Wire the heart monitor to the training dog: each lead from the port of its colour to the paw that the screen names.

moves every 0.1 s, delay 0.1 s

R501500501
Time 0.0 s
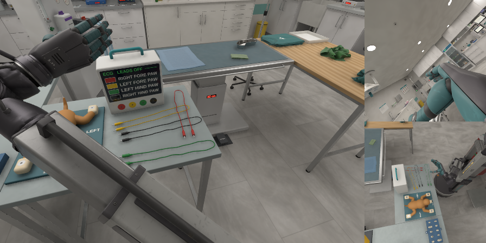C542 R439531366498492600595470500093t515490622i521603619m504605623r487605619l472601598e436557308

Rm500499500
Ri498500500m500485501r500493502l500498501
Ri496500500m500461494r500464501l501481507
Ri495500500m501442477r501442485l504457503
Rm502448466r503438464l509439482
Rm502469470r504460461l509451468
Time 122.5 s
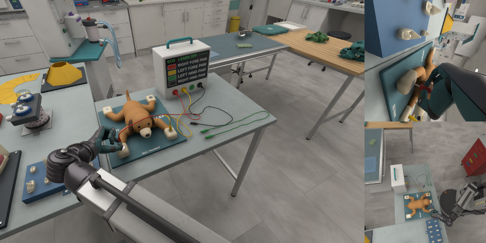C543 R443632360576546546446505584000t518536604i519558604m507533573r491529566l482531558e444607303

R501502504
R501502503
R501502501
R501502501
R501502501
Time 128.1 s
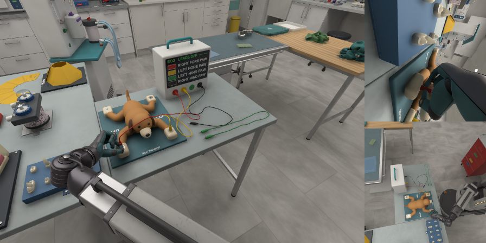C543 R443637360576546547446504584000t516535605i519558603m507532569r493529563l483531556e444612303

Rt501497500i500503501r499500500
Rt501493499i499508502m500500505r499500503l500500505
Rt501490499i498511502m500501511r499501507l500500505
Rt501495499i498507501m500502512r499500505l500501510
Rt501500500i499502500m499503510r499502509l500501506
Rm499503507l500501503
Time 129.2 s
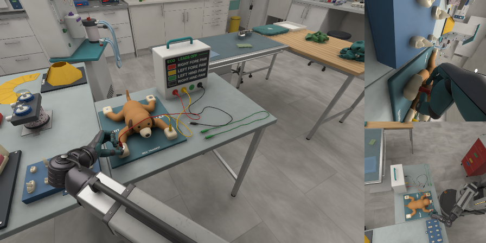C543 R441636359575546547446504584007t518529604i518567605m506536586r492532578l482532570e443611303

R489490494
R490490494
R493493496
hold
hold
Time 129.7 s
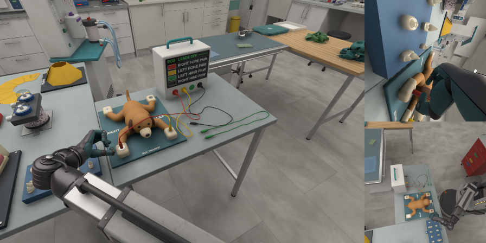C543 R436632356576546547446504584007t518529604i518567605m506536586r492531578l482532570e438608301

hold
hold
hold
R501500502
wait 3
R500492501
R499484500
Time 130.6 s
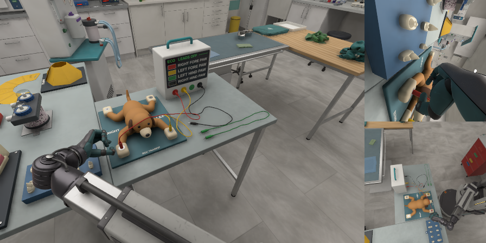C543 R436632356576546547446504584007t518529604i518567605m506536586r492531578l482532570e438608301

R499475499499500502500
R500467500499501504500
R507460503498502508500
R516455508497504511500
R527458514496505514500
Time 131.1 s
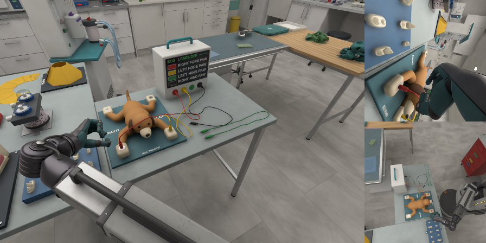C543 R437616356572554544447502585007t518529604i518567605m506536586r492531578l482532570e441589303

R536465518495505515500
R542475520495505516500
R543483521496506516500
R543490522496506516500
R543495522495505516500
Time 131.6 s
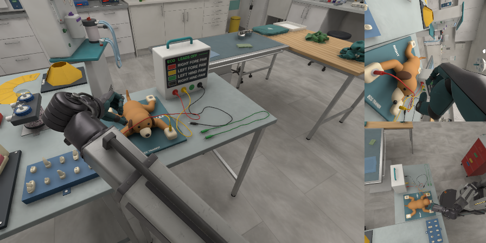C543 R456602365557576532456495590007t518529604i518567605m506536586r492531578l482532570e463573314

R542500521495505516500
R541502520496506516500
R540503521496506517500
R539505520495506517500
R539507520495505516500
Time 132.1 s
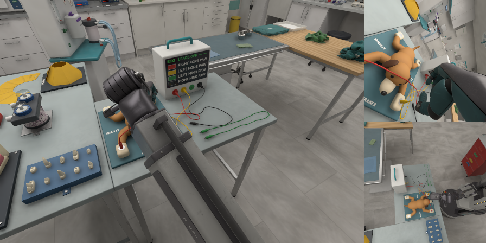C543 R475603374536591521467492594007t518529604i518567605m506536586r492531578l482532570e483570323

R539508520496505516500
R539508520496506516500
R539510519495506516500
R539512519495506516500
R539515519496506517500
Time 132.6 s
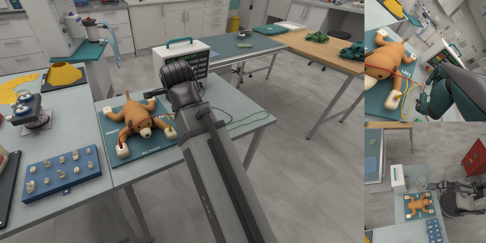C542 R499601388505599509480493598007t518529604i518567605m506536586r492531578l482532570e517565338

R539518520496505517500
R538521519495505516500
R537527519495506516500
R536532518495506516500
R533537517496506516500
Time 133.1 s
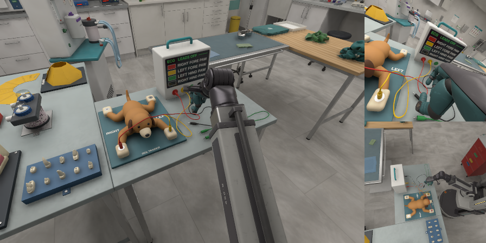C542 R518612397475597501492497600007t518529604i518567605m506536586r492531578l482532570e541577348

R527542516496505515500
R515544513496505513500
R503540510497504510500
R494532506498503506500
R492524503499502504500
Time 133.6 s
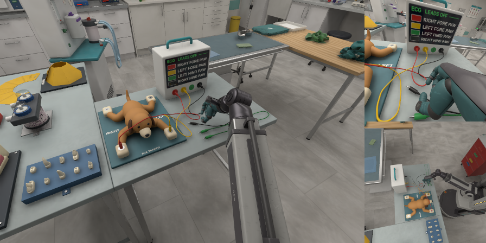C542 R525633403452588497500503600007t518529604i518567605m506536586r492531578l482532570e551596353

R494513501
hold
hold
hold
hold
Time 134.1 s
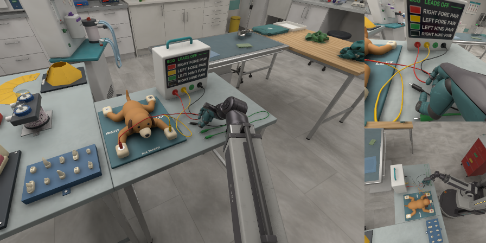C542 R523638404450587497501504600007t518529604i518567605m506536586r492531578l482532570e550599353

hold
hold
R500500500
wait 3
R496502500500502500500
R491503500500503500500
R489503500500504500500
R490504500500504500500
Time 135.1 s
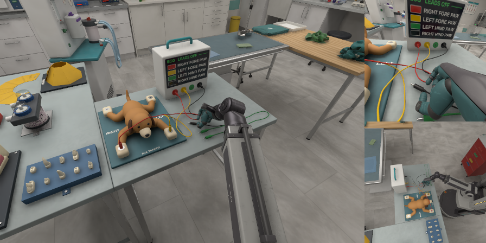C542 R521638403450587498503504600007t518529604i518567605m506536586r492531578l482532570e548599352

R491506501500503500500
R494508503
R497508505
R499508505
R500506504
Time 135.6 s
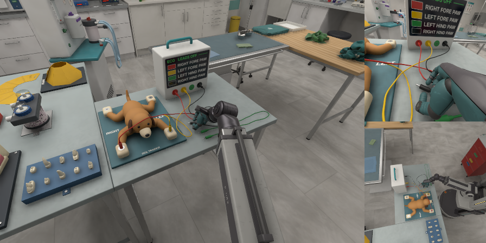C542 R517642404450587501508504600007t518529604i518567605m506536586r492531578l482532570e544603352

R501505503
R501504503
hold
hold
hold
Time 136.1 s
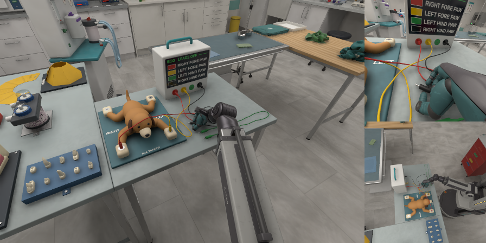C542 R517644406450587501508503600007t518529604i518566605m506536586r492531578l482532570e544604353

Rt500503500i500497500
Rt500505500i501495500
hold
Ri501495499
Rt500502500i501495499
Ri500495499
R500501501i500499500
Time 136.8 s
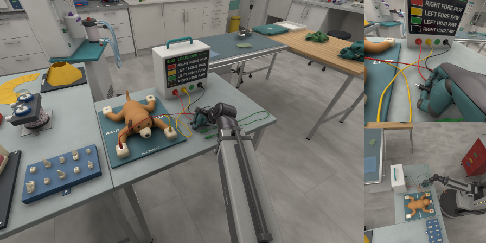C542 R517644405450587501508504600000t518534604i519559604m506536586r492531578l482532570e544604353

R500503501t500503498i500496498m500500499r500499498l501500500
R500505500t501508496i502492495m500498496r500499496l501499496
R501505500t501510495i502489494
R501505501i502490494m500498496r500499496l502499496
Rm500498496r500499496l502500496
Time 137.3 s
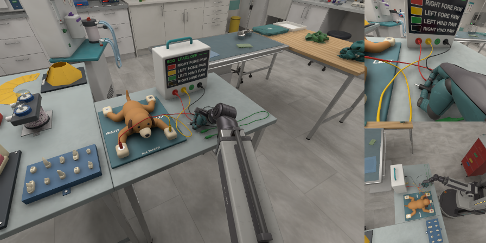C542 R517645406450587501508503600000t519536603i519557603m506535583r492531575l482532567e544605353

Rm500499496r500499496l502500496
Rm500499496r500499496l501499496
R500505501m500499496r500499496l500499496
Rm500499496r500499496l500499496
Rm500499496r500499496
Rm501499496r500499496l500500498
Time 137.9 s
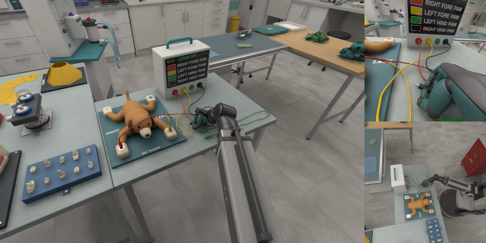C542 R517645406450587501508503600000t519536603i519557603m506532575r492529568l484530559e544605353

Rm501499496r500500496l500501499
hold
Rm500500497r500500497
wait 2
R500500501t499508496i501491495m500501499r500501498
R500494501t499507497i501492496
R500486502t499506496
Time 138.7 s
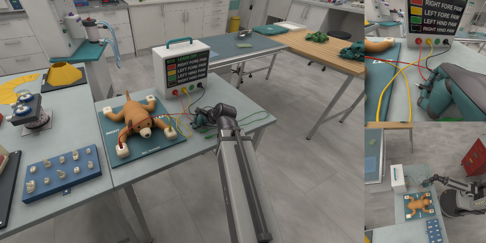C542 R517644406451587501508504600000t518536604i519557603m507532570r492529565l483531557e544604353

R500479502501499499500t500506497i501493496
R498471503502498496500t500505497l501500500
R494466505502497493500
R486464509503495490500
R479465513504494488500
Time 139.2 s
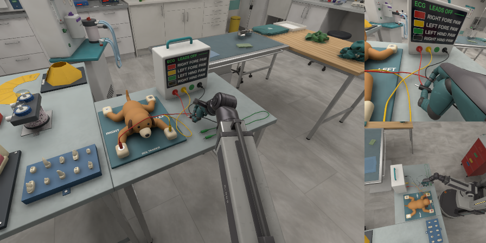C542 R515630407457590501504501600000t518536604i519558604m507533570r492529564l483531556e539590355

R472470515505494487500i501493496
R468475516505494487500
R467480514505494487500
R467484511505494487500
R466487509505493487500t500504497
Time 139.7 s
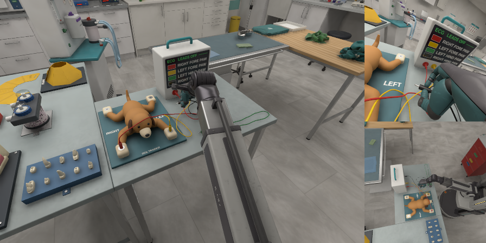C542 R502617414478597505493493600000t518536604i519558604m507533570r492529564l483531556e524579361

R466489507505493486500
R466490506505494486500
R467491505505494487500
R467492504505494487500
R468492503504494487500
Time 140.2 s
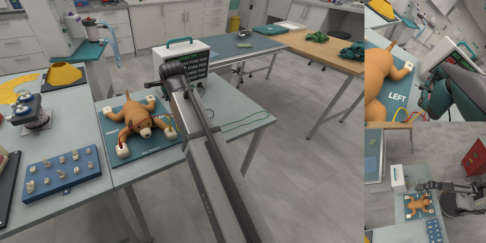C542 R483611418505599514478488597000t518536604i519558604m507533570r492529564l483531556e498572364

R468493503504494487500
R468493503505493487500
R467494502505493487500
R467494502505494487500
R467495502505494487500
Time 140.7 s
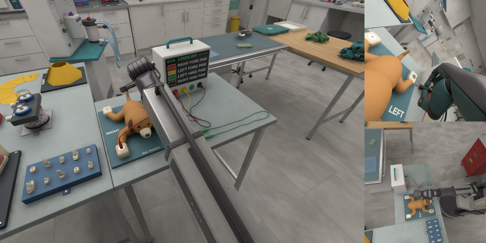C543 R462615417527593524463487592000t518536604i519558604m507533570r492529564l483531556e473578361

R467495502505494487500
R466496502505493486500
R466497502504493487500
R465497502504494487500
R468498502505494488500
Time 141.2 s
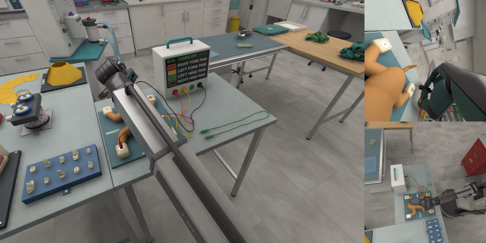C543 R444612418545582536450490586000t518536604i519558604m507533570r492529564l483531556e452579360

R479499502503496492500
R493500501
hold
hold
hold
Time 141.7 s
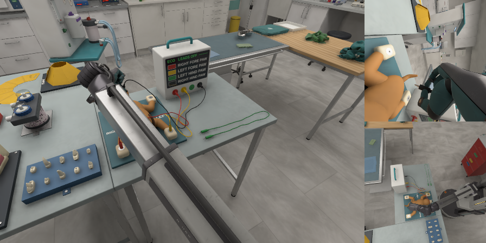C543 R437612419551576540445493583000t518536604i519558604m507533570r492529564l483531556e446580359

hold
hold
R502499501
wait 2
R501500501
hold
R497501501501500499500
R488501501501499497500
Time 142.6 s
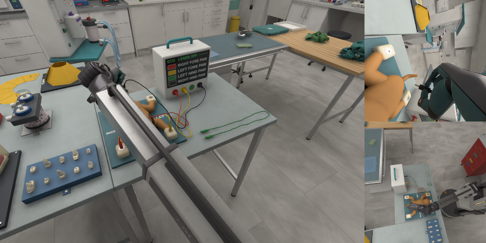C543 R437612419552575541445492583000t518536604i519558604m507533570r492529564l483531556e445580359

R478502501502497495500
R470503502503496492500
R466505502504495490500
R464507502505495488500
R466512501506494487500
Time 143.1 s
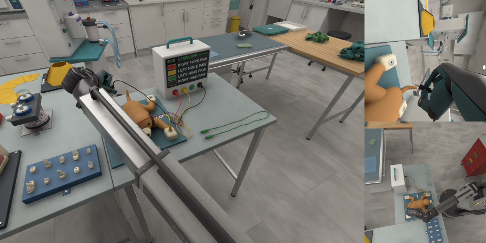C543 R423613420558566548439496579000t518536604i519558604m507533570r492529564l483531556e433583359

R469520501506494487500
R477527502505495488500
R487531501504495491500
R495529501502497494500
R498522500
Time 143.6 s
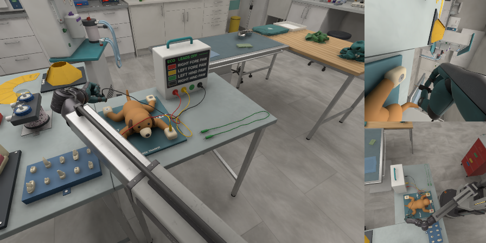C543 R411626420566547559432503573000t518536604i519558604m507533570r492529564l483531556e418601357

R499515501500499500500
hold
hold
hold
R501501500t501507496i502491495m500500501l500500501
R501503500t501508495i502490494
